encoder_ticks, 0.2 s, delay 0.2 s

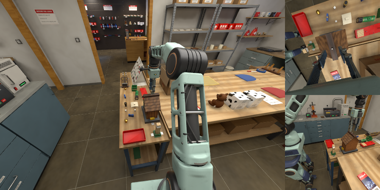R joints 8 39 12 66 -8 76 -91, 626 -8 293, 0 0 -100, 100 8 0, 50. Torso joints 450. Base. Camera 6 127 738, 78 -8 -62, -10 -100 0
2137,2488,2189,2800,1959,2916,1014,50,450,0,0,2048

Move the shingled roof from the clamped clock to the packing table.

2135,2488,2188,2813,1958,2902,1019,50,450,0,0,2048
